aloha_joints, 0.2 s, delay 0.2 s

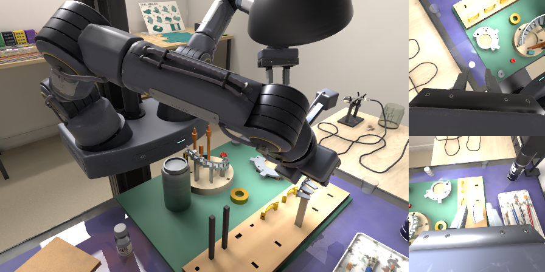R joints -5 60 19 54 5 62 -78, 623 54 169, 0 67 -74, 100 0 0, 40. L joints -68 -34 -64 122 -43 59 -17, 359 302 199, 35 -24 -91, -57 -82 0, 35. Torso joints 445. Base. Camera 795 -361 488, -66 56 -51, 65 76 0
[-1.182, -0.586, -1.110, 2.130, -0.744, 1.023, -0.305, 0.32, -0.088, 1.040, 0.336, 0.941, 0.094, 1.088, -1.368, 0.37, 0.445, 0.000, 0.000, 0.000]

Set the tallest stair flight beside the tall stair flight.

[-1.182, -0.586, -1.110, 2.131, -0.744, 1.023, -0.305, 0.32, -0.058, 1.088, 0.339, 0.980, 0.090, 1.017, -1.414, 0.37, 0.445, 0.000, 0.000, 0.000]
